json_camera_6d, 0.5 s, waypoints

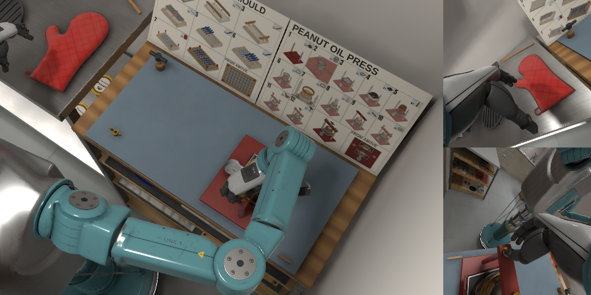R 52 111 1190, 0 38 92, -97 24 -10, 19, tips 16 31 123, 24 65 125, 7 65 124. L -577 -269 1408, 1 38 92, -42 84 -34, 96, tips 15 12 123, 21 -106 124, 4 -106 125. Base. Camera 1387, -1 -38 -92
{"right": {"position": [0.052, 0.111, 1.190], "rotation": [0.255, 0.893, -0.371, -0.967, 0.236, -0.096], "gripper": 0.019, "thumb": [0.016, 0.031, 0.123], "index": [0.024, 0.065, 0.125], "middle": [0.007, 0.065, 0.124]}, "left": {"position": [-0.577, -0.269, 1.408], "rotation": [0.909, 0.382, -0.164, -0.416, 0.841, -0.345], "gripper": 0.096, "thumb": [0.015, 0.012, 0.123], "index": [0.021, -0.106, 0.124], "middle": [0.004, -0.106, 0.125]}, "base": [0.000, 0.000, 0.000]}

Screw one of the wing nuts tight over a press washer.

{"right": {"position": [0.055, 0.117, 1.205], "rotation": [0.262, 0.891, -0.371, -0.965, 0.242, -0.099], "gripper": 0.021, "thumb": [0.015, 0.029, 0.125], "index": [0.024, 0.065, 0.125], "middle": [0.007, 0.065, 0.125]}, "left": {"position": [-0.577, -0.269, 1.408], "rotation": [0.909, 0.382, -0.164, -0.416, 0.841, -0.345], "gripper": 0.096, "thumb": [0.015, 0.012, 0.123], "index": [0.021, -0.106, 0.124], "middle": [0.004, -0.106, 0.125]}, "base": [0.000, 0.000, 0.000]}
